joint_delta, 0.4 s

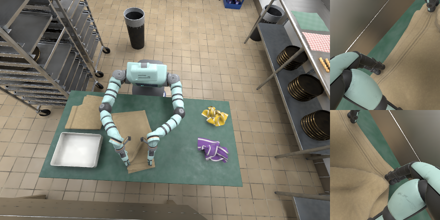R joints 111 38 -54 51 93 -82 37, 796 -89 29, -1 0 -100, 92 39 -1, 81, tips 13 -10 103, 18 89 104, 3 89 106. L joints 112 37 -59 60 84 -91 73, 783 78 26, 0 0 -100, -100 1 0, 81, tips 13 11 103, 18 -89 104, 3 -90 105. Torso joints 44. Base. Camera 931 116 1147, -43 4 -90, -4 100 7

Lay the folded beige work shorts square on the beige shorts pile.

R482498506497499518462500t500500500i500500500m500500500 L490500496506491504512500t500500499i500499500m500500500 B500500500
